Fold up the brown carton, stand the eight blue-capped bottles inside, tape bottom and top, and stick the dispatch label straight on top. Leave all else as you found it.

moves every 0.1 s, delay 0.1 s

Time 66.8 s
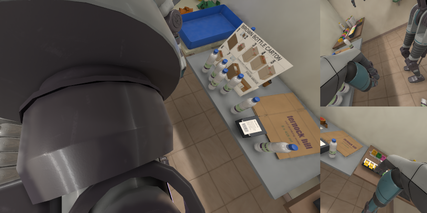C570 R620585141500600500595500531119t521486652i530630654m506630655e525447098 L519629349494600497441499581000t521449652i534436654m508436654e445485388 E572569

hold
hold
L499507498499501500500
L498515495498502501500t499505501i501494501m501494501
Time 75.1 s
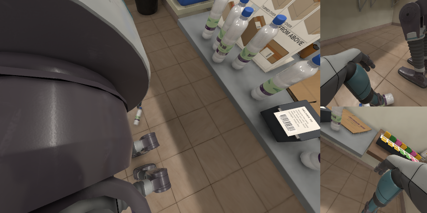C570 R589577130501600501595499531119t521486652i530630654m506630655e493437097 L437715336492587451401500516090t521497653i533387655m509387655e368591310 E572569

R501525500e502524500 L499523499e505527491
R501529501e502529496 L500528500e508530492
R501526500e502525500 L500526500e507527494
R500523500e503519506 L500521500e504523496
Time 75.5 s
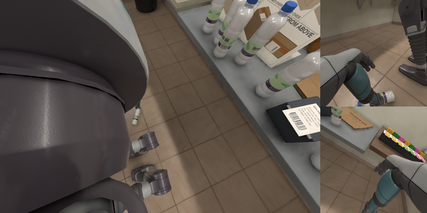C570 R586578129500600501595500531119t521486652i530630654m506630655e491438095 L434715335492586450401500516090t521497653i533387655m509387655e368593305 E572569

R501522501500500501500e507517508 L500520500e503521496
R502525501500500502500e510520505 L500521500e504521496
R503527501499500502500e512521504 L500521500e504521497
R503528501499500502500e513520505 L500520500e504521497
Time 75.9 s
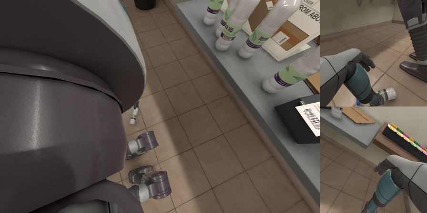C570 R583578128498600501595501531119t521486652i530630654m506630655e490436096 L431714334492586450401500516090t521497653i533387655m509387655e367592302 E572569

R503528501499500502500e513520505 L500520500e504522496
R503529501499500502500e513522504 L501521500e504523496
R503529501500500502500e513521505 L501521500e504523496
R502526501500500502500e513518509 L501519500e504522496
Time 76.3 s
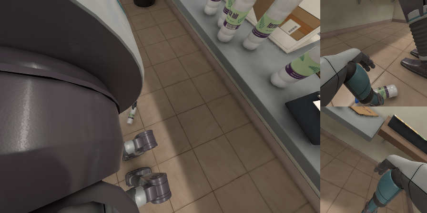C570 R581579127495600499595505531119t521486652i530630654m506630655e493434097 L427712333492586450401500516090t521497653i533387655m509387655e365591299 E572569

R502519500499500502500e512510517 L502514501e502519495
R501511501e508505514 L502508501e501513495
Re503502505
hold
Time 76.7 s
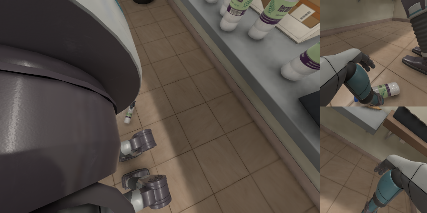C570 R578578127493600498595507531119t521486652i530630654m506630655e494429101 L425708332492586450401500516090t521497653i533387655m509387655e363589296 E572569

hold
hold
hold
R500500500 L500505501
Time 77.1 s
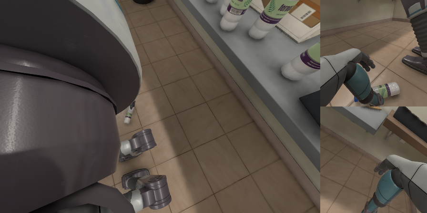C570 R578578127493600498595507531119t521486652i530630654m506630655e494430101 L425708332492586450401500516090t521497653i533387655m509387655e363589296 E572569

L500511502
L501519503
L501525504
L501529505
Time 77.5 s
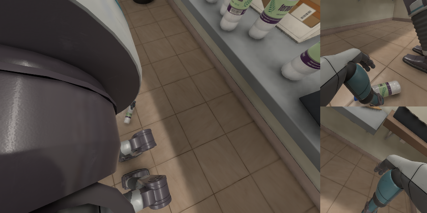C570 R579578127493600498595507531119t521486652i530630654m506630655e494430101 L425713333492586450401500516090t521497653i533387655m509387655e366592297 E572569

L501528505
L501521504
L500513503501500500500
L500507502
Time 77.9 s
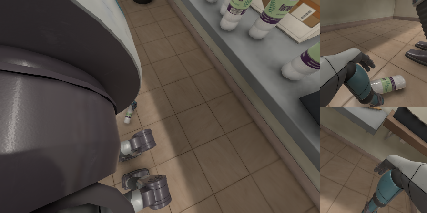C570 R578578127493600498595507531119t521486652i530630654m506630655e494430101 L425724335492586450401500516090t521497653i533387655m509387655e372600300 E572569

hold
hold
hold
hold
L500503497500501500500
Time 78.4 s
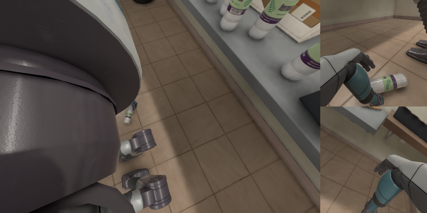C570 R579578127493600498595507531119t521486652i530630654m506630655e494430101 L425726335492587451401500516090t521497653i533387655m509387655e373601301 E572569

L501507495
L503512491500502500500
L504516488500503500500
L504518488
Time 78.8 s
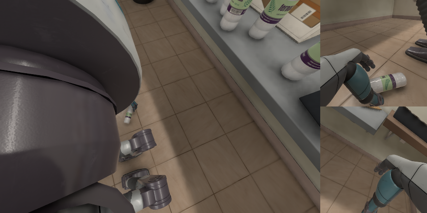C570 R579578127493600498595507531119t521486652i530630654m506630655e494430101 L426729333491587451402500518090t521497653i533387655m509387655e375603300 E572569

L502517489500502500500
L501515490
L499514492
L498513492
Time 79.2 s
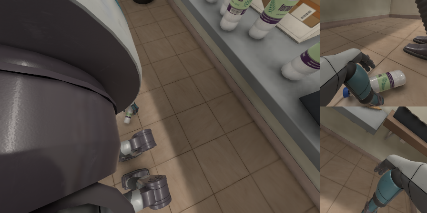C570 R579578127493600498595507531119t521486652i530630654m506630655e494430101 L427736328490587451402501521090t521497653i533387655m509387655e378607299 E572569

L499511493t500497500m500502500
L500508495t500494500i500503500m500505500
L499506497t500494500
Lt500495500i500504500m500505500
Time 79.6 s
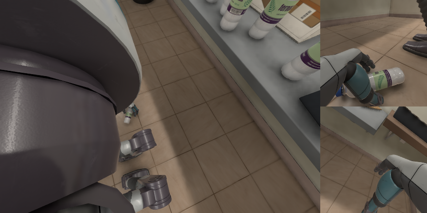C570 R579578127493600498595507531119t521486652i530630654m506630655e494430101 L426741325490587451402501521086t522495653i533388655m509389655e381609298 E572569

Lt500495500i500504500m500505500
Lt500496500i500504500m500505500
Lt500496500i500504500m500505500
Lt500496500i500504500m500505500
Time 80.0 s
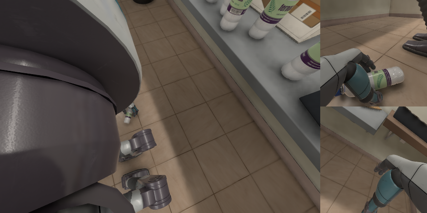C570 R579578127493600498595507531119t521486652i530630654m506630655e494430101 L426742325490587451402500521074t522488653i533393655m509395655e381610298 E572569

Lt500496500i500504500m500505500
Lt500496500i500504500m500505500
Lt500496500i500504500m500505500
Lt500496500i500504500m500505500
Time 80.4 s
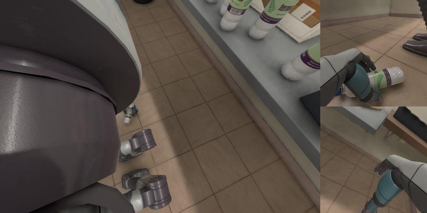C570 R579578127493600498595507531119t521486652i530630654m506630655e494430101 L426741325490587451402500521064t522484653i533398655m509402655e381610298 E572569

Lt500501500i500505500m500505500
Li500505500m500505500
Li500505500m500505500
Li500506500m500505500
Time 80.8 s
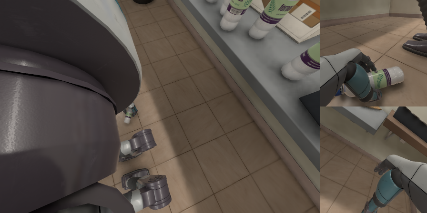C570 R579578127493600498595507531119t521486652i530630654m506630655e494430101 L426741325490587451402500521057t522483653i533404655m509408655e381610298 E572569

Li500506500m500505500
Li500506500m500505500
Li500506500m500505500
Li500506500m500505500
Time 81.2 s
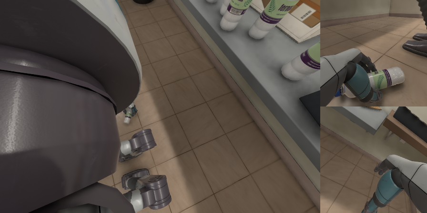C570 R579578127493600498595507531119t521486652i530630654m506630655e494430101 L426742325490587451402500521051t522484653i533411655m509414655e381610298 E572569

Lt500497500i500501500m500501500
Lt501485499i500505499m500504498
L499498500t502473496i499510497m500509496
L500496500t502466493i498515495m500514494
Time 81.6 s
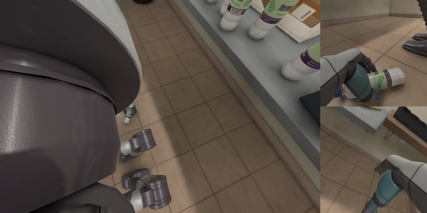C570 R579578127493600498595507531119t521486652i530630654m506630655e494430101 L426742325490587451402500521048t521484653i534414655m509417655e381610298 E572569

L500491500
L500485500t503468493i498518495m499517494
L500480500
L501475501t504468494
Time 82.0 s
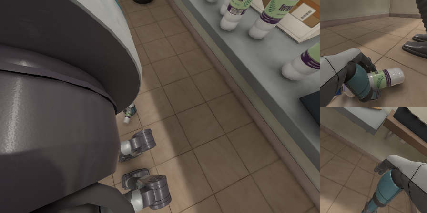C570 R578578127493600498595507531119t521486652i530630654m506630655e494430101 L426738325490587451402500521043t520480653i533415654m509417654e379608297 E572569

L499472501
L499472501
L500473501
L500475500
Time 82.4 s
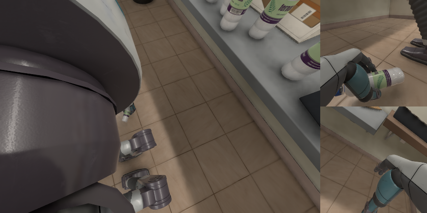C570 R579578127493600498595507531119t521486652i530630654m506630655e494430101 L426728325490587451402500521043t520480653i533415654m509418654e372601295 E572569

L500480500
L500486500
hold
hold
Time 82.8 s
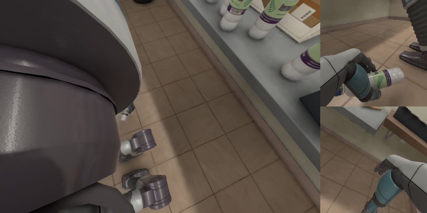C570 R579578127493600498595507531119t521486652i530630654m506630655e494430101 L426719325490587451402500521043t520480653i533416654m509418654e367595294 E572569

Lt505467493i499516496
hold
L500498501
R500498499e500498499 L501496501
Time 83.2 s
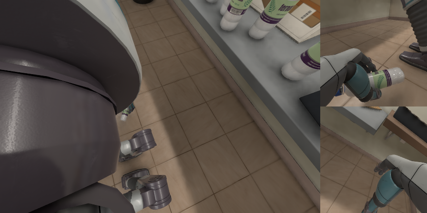C570 R579578127493600498595507531119t521486652i530630654m506630655e494430101 L426719325490587451402500521043t521480653i534415655m509418654e367595294 E572569

R500495499e499496498 L501494501
R500492500e498493497 L500491500e498491501
R500489500e498491495 L500487500e497489500
R500485500e498487494 L501484501e498486499
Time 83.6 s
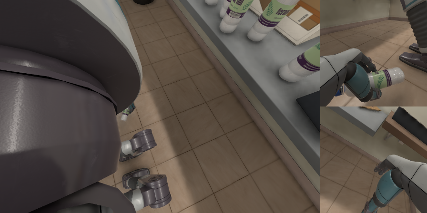C570 R579578127493600498595507531119t521486652i530630654m506630655e495431101 L427719325490587451402501521043t521481653i534415655m509418654e368596295 E572569

R499482499e497484492 L501481501e498484499
R499479499e497482492 L500478500500500500500e497481499
R500476500e498479494 L500475500e495478499
R501474500501500499500e499475499 L500473500e494477499
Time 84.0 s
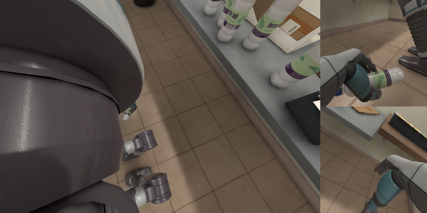C570 R582579128493600498595507531119t521486652i530630654m506630655e497433100 L431721327490587451402501521043t521481653i534415655m509418654e370600295 E572569

R501475500e499475501 L500473501e494478499
R500478500e499479497 L501476501e496480499
R500481500e499482492 L501479501e498481500
R500481499e498484491 L501479500e498481500
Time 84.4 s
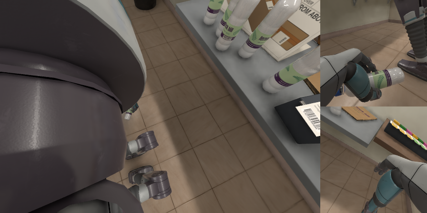C570 R586579129494600499595506531119t521486652i530630654m506630655e500434100 L434721328490587451402501521043t521481653i534415655m509418654e371601296 E572569

R500480499e498482493 L500478500e497480500
R500479500e499481495 L500478500e497480500
R500480500e499483493 L500479501e497481500
R500480500e499482494 L500478501e497481500
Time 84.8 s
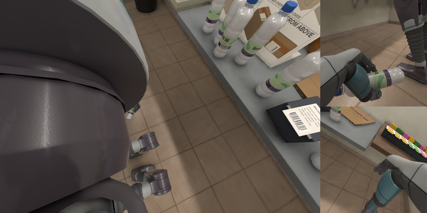C570 R589581130494600499595506531119t521486652i530630654m506630655e502436098 L437723329490587451402501521043t521481653i534415655m509418654e374603297 E572569

R500481500e499482494 L500479500e497481500
R500479500e499480497 L500478500t505467493e497480500
R500479500e499481497 L501478501e497481500
R500480499e500481497 L500478501e497481500
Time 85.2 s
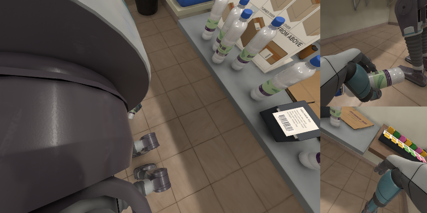C570 R592582131494600499595506531119t521486652i530630654m506630655e505438097 L440724330490587451402501521043t522481653i534415655m509418654e376605298 E572569

R501479500e500480499 L500478500e497480499
R501479500e500479499 L500477500e497480499
R500480500e500481498 L500478500e497480500
R500480500e500479500 L500477501e497480500
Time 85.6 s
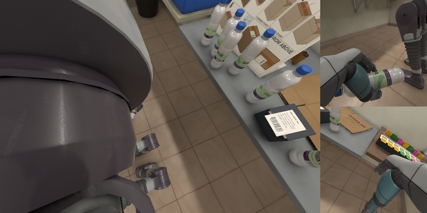C570 R594582132494600499595506531119t521486652i530630654m506630655e507439098 L443724331490587451402501521043t522481653i534415655m509418654e377607298 E572569

R500479500e501479502 L500477501e497481500
R500480500e500479501 L501478500e497481500
R500480500e500480500 L501479500e497481500
R500481500e500481499 L500479500e498481500
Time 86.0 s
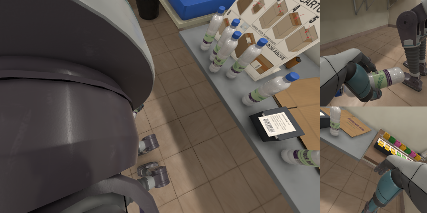C570 R596582133494600499595506531119t521486652i530630654m506630655e509439098 L445724331490587451402501521043t522481653i534415655m509418654e378608298 E572569

R500479500e501478502 L500478501e497480500
R500479499e500479501 L501478501e498481500
R500479499e500478501 L501477501e497480499
R501479500e501478502 L500476500e497480499
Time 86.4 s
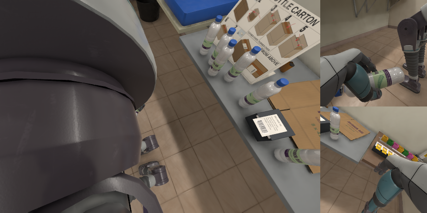C570 R598583133494600499595506531119t521486652i530630654m506630655e511439099 L447725332490587451402501521043t522481653i534415655m509418654e379609299 E572569

R501480500e501479501 L500478500e497480499
R500480500e500480500 L500479500e498481500
R500479500e499479500 L500478500e498480500
R500479500e499479499 L501478501e498480500
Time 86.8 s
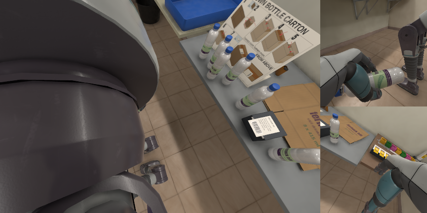C570 R601583134494600499595506531119t521486652i530630654m506630655e513439100 L449725333490587451402501521043t522481653i534415655m509418654e380610299 E572569

R500478499e499479500 L501477501e498480500
R500478499e500478500 L500477500e497480499
R500479500e500480497 L500477500e497480499
R500479500e499481496 L500478500e497480500
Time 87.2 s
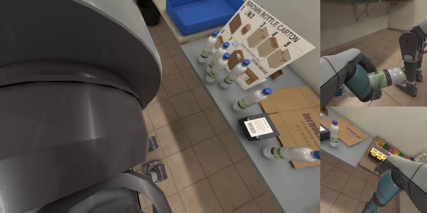C570 R604583135494600499595506531119t521486652i530630654m506630655e516440101 L452725334490587451402501521043t522481653i534415655m509418654e383612300 E572569

R500479500e499481496 L500478500500500500500e497480500
R500480500e499481495 L500478500e498481500
R500481500e499483493 L500478500e498481500
R500482499e499486489 L499480500e498482500
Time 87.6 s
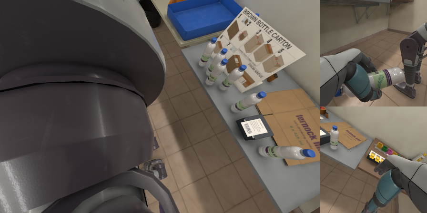C570 R607585136494600499595506531119t521486652i530630654m506630655e519442101 L456727335491587451402501521043t522481653i534415655m509418654e386614301 E572569

R500485499e498492482 L499483500e500483500
R500489499e499496482 L498487500e500486501
R500494499e500497489 L497490499e499490501
R500497500499500501500e501497497 L498493500500500501500
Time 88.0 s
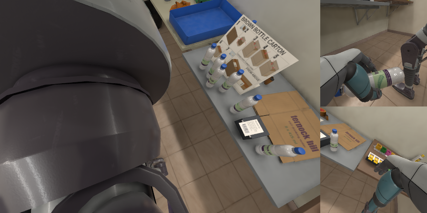C570 R613590138494600499595506531119t521486652i530630654m506630655e524448096 L461731337490587451402501521043t522481653i534415655m509418654e391617303 E572569

Re501498501 L499496500
R500498501 Lm499515495
hold
hold
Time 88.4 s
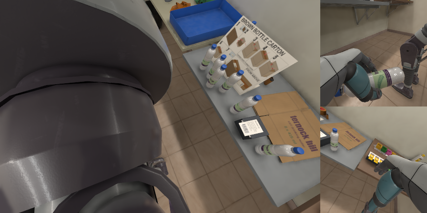C570 R613590138493600498595508531119t521486652i530630654m506630655e525449095 L460731336490587451402500521043t522481653i534415655m509418655e390617302 E572569

hold
R500495500e497497499 L503494502
R500485500501500499500e492492494 L507487503500500499500e500492502
R501476500501500498500e489488488 L508479503e499486502
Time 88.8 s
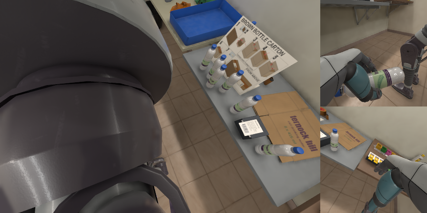C570 R613590138493600499595507531119t521486652i530630654m506630655e525449095 L462731337490587451402500521043t522481653i534415655m509418655e391617303 E572569

R500475499e490488484 L505476502500500499500e496483501
R499482498e494494482 L498479499e494483500
R500492499499500501500e497502483 L493486497500500501500e492486500
R500501500499500502500e501508488 L491494497499500502500
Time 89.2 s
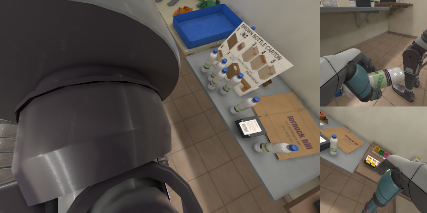C570 R623591141495600499595505531119t521486652i530630654m506630655e530455092 L472733340492587452402502521043t522481653i534415655m509418655e399622306 E572569

R500504500e502506496 L493499498499500502500
R501499500
hold
hold
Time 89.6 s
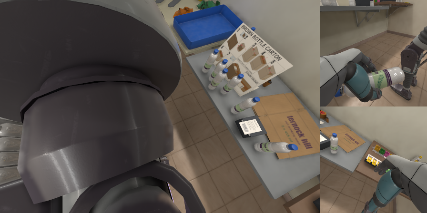C570 R623593141493600499595508531119t521486652i530630654m506630655e531459089 L470734340490587451402500521043t522481653i534415655m509418655e398621306 E572569

L501498500 E496499
E480494
E452485
E419474
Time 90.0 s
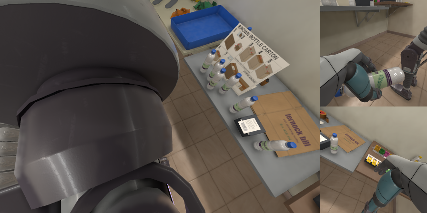C569 R627593146493600498593507535119t521486652i530630654m506630655e537459091 L466734338492587451401500516043t522481653i534415655m509418655e395621302 E569568

E388464
E365456
E351452
E349451
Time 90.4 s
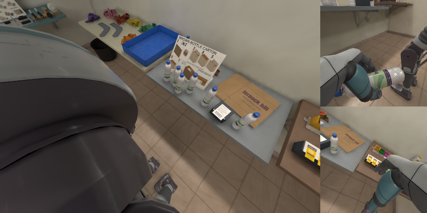C560 R653595211494600495567507574119t521486652i530630654m506630655e599461121 L422737308516587452405500469043t522481653i534415655m509418655e376624243 E542559

E359455
E379461
E408471
E444482
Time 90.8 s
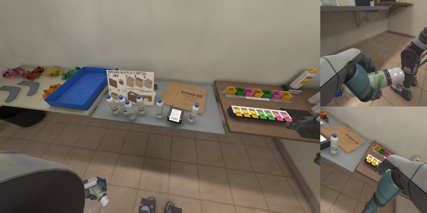C549 R638599297498600493514507599119t521486652i530630654m506630655e643465192 L392740248539587469438500421043t522481653i534415655m509418655e390628168 E508548

hold
hold
hold
hold
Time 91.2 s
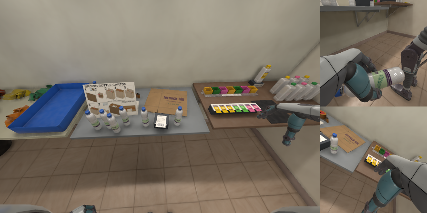C547 R627600315499600493501507600119t521486652i530630654m506630655e647466211 L390741232543587475450500414043t522481653i534415655m509418655e399629153 E500546

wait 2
L502494505502502501500
L506489510504503502500
L511481517507505503500
L515475523510507505500
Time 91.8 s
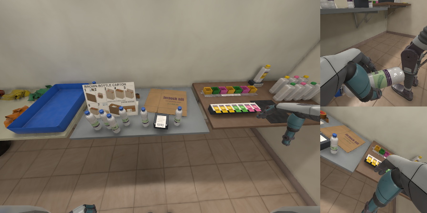C547 R627600315499600493500507600119t521486652i530630654m506630655e647466211 L391740235542588477448502415043t522481653i534415655m509418655e400628152 E500546

L518470529512509506500
L520467531514510506500
L520466532514510506500
L520467531514510505500
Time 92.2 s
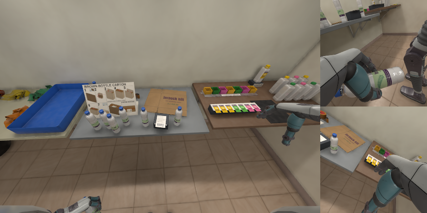C547 R626600315499600493500507600119t521486652i530630654m506630655e647466211 L398728247531594488437511423043t523481653i534415655m509418655e402626149 E500546

L520467532514510505500
L519467532514509505500
L520467532514509506500
L520468531515510506500
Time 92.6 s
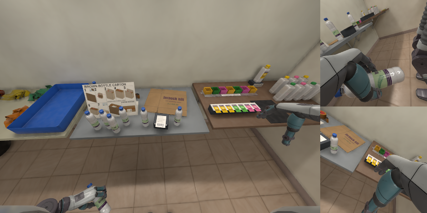C547 R626600315499600493500507600119t521486652i530630654m506630655e647466211 L406715261522597504425519437043t523481653i534415655m509419655e402626148 E500546

L520468531515510506500e503506506
L520468531514510505500t502467493i497517496
L520468531514510505500
L519467531514510506500
